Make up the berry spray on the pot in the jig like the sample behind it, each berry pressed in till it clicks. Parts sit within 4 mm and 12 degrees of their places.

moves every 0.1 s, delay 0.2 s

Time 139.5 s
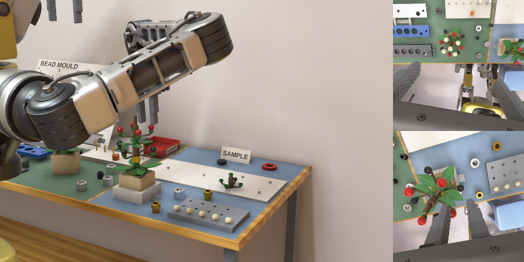C516 R478583550507599510585499448026e508525480 L412524599500600500574500433110e351499576

R551519518513506491500e510512488
R551520517513507491500e509513490
R551520517514506490500e508513491
R550520517514506490500
R548523516513506491500
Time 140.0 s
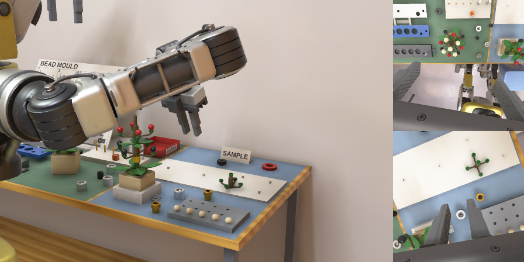C516 R505593559527591530578498437026e513530475 L412524599500600500574500433110e351499576

R540531514511505492500
R530539511508504494500
R516540506505502496500
R505535502
R500521501
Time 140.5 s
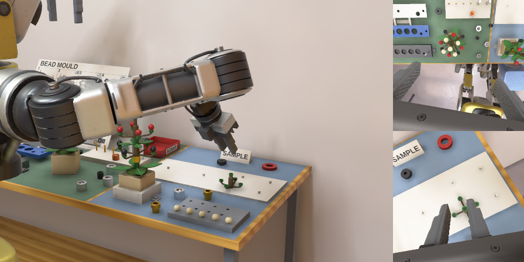C516 R526609566542580543572500431026e516543475 L412524599500600500574500433110e351499576

hold
hold
R500500500
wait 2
R500510499e499502503
R500520499
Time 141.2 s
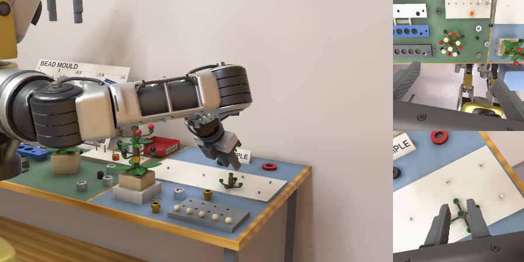C516 R527616567543579545572500431026e516546476 L412524599500600500574500433110e351499576

R500522500
R500517500
R499509500
hold
hold
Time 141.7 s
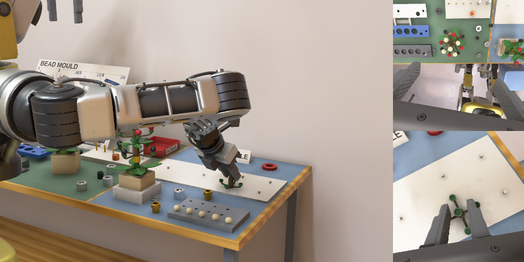C516 R527625566543579544572500431026e515550478 L412524599500600500574500433110e351499576

R500500500500500500484
hold
hold
hold
R500497500
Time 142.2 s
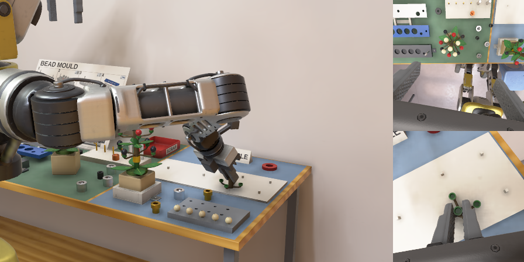C516 R527625566543579544572500431013e515550478 L412524599500600500574500433110e351499576

R499484500500500500497
R495469499
R483462494e501476492
R471463489e500474492
R464465487e499476493
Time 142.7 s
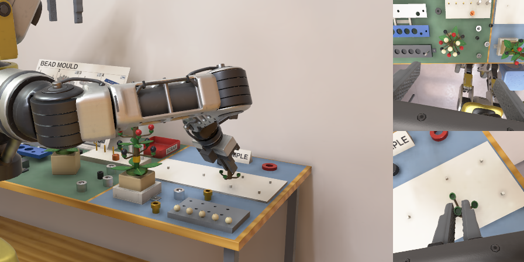C516 R522612565543579545572500431011e516544476 L412524599500600500574500433110e351499576

R461467486e498479495
R461468486e496480498
R461468486e495479499
R461467486e493479502
R461467486e491478504
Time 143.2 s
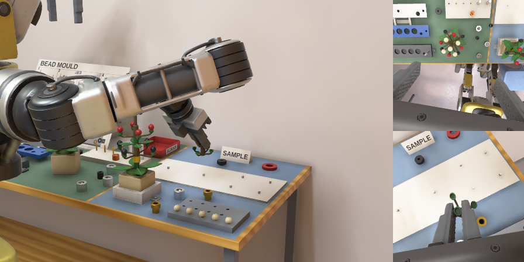C516 R503596558543578545572500431011e514532473 L412524599500600500574500433110e351499576

R461468486e490478505
R461468486e488477506
R461468486
R462468487
R467473488
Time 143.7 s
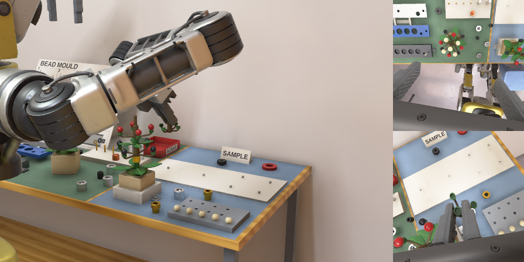C516 R480576550543578545572500431011e508520476 L412524599500600500574500433110e351499576

R474479491
R486488495
R495496499
hold
hold
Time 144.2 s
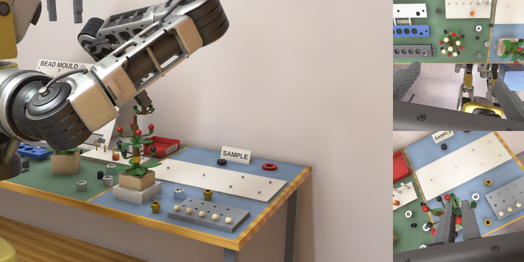C516 R471569546543579544572500431011e503513478 L412524599500600500574500433110e351499576

hold
R493500511
R487500522500501500500
R484501525
R486501521500501499500e483497521
R492503513
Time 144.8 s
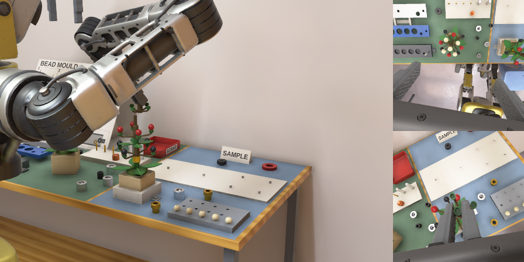C516 R466569555543579544571500430011e499513486 L412524599500600500574500433110e351499576

R498506505
R501509500
R500509499
R500511500
R500514500
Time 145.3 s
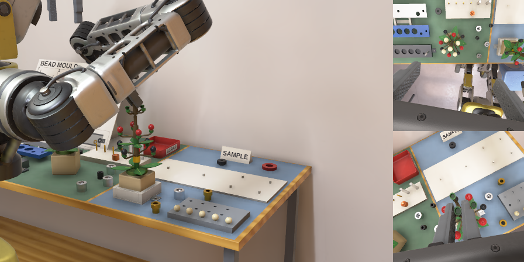C516 R465572557544578544571499429011e496514490 L412524599500600500574500433110e351499576

R500517499
R500514500499500500515
R500507500
hold
hold
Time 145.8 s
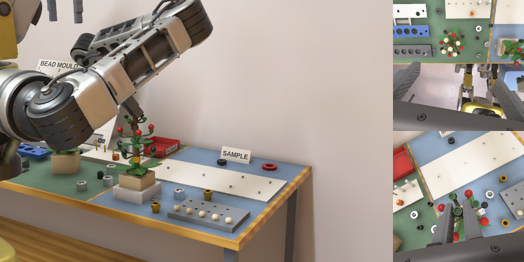C516 R465578557544578543571499430027e497517492 L412524599500600500574500433110e351499576

hold
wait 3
R493487492
R488476484500501502500
R498485477497505506500
R513503475494509510500
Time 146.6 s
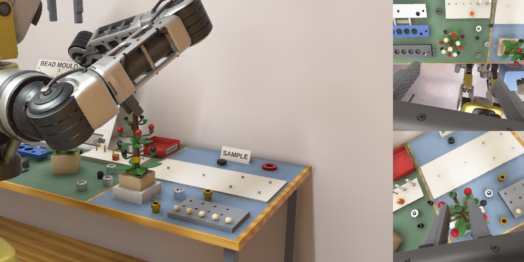C516 R462572552543580543570500429027e496514490 L412524599500600500574500433110e351499576

R522514476492510513500e523511477
R524518477492511513500
R524519478492511513500
R524520478492511513500
R524519478492511513500
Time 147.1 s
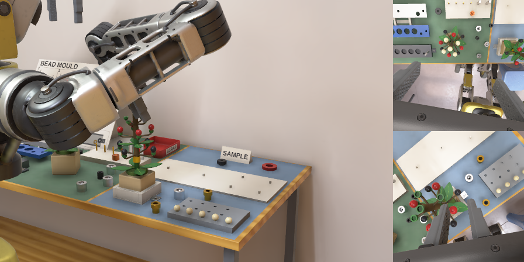C516 R473580540529593523554504416027e507520478 L412524599500600500574500433110e351499576

R524519478492511513500
R524521478492511513500
R524526479492511513500
R522534481493510512500
R518542483494509510500
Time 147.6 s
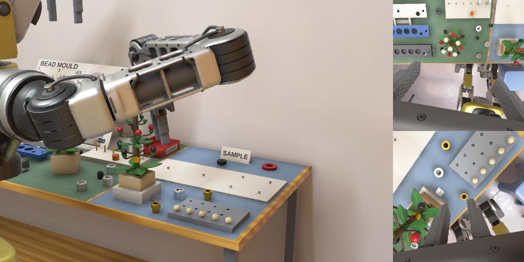C516 R485591529510599507537503407027e517531464 L412524599500600500574500433110e351499576

R512549489496506506500e506522491
R506552495498503503500
R502551498
R500548499
R500537500
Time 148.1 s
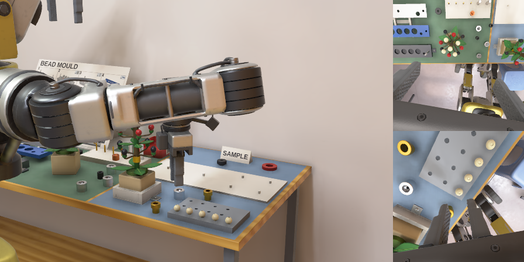C516 R491617524500600500528500404027e520544460 L412524599500600500574500433110e351499576

R500525501
R500513500
R500504500
hold
hold
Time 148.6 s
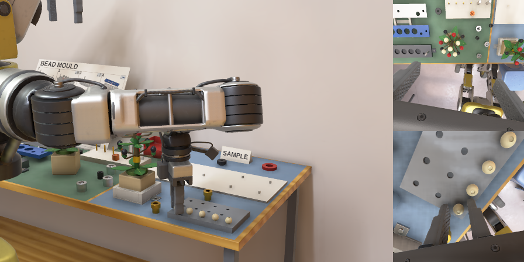C516 R491629524500600500528500404027e520550462 L412524599500600500574500433110e351499576

hold
R500500500500500500486
hold
hold
R500500500500500500497
hold
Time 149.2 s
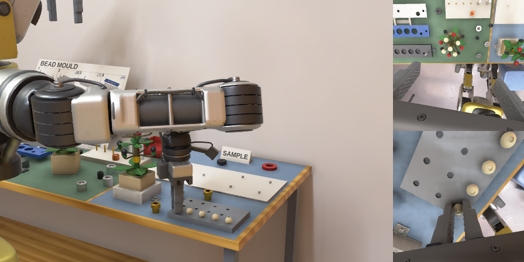C516 R491629524500600500528500404014e520550462 L412524599500600500574500433110e351499576

hold
R500497500
R500484500
R500469501
R499458505e499478498
R498453510500499500500e497476504
R497453518499497500500e495477512
R497457525499496500500e493480519
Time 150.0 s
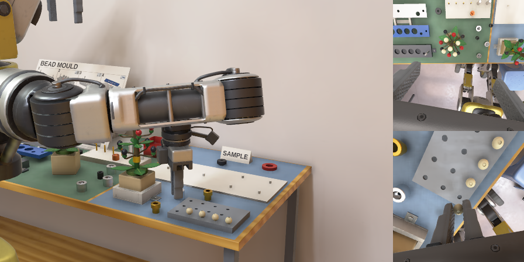C516 R490614525500600500528500404014e519542461 L412524599500600500574500433110e351499576

R495462533500495500500
R492466537500494500500
R487469538500493500500
R483469536500493500500
R478469533500493500500
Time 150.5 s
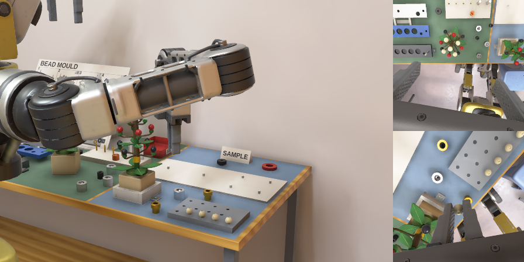C516 R487593541500600500537500407014e513533476 L412524599500600500574500433110e351499576

R473469530501493500500
R469470526501494500500
R468473523500494500493
R473486518500495500500
R481500512500497500500
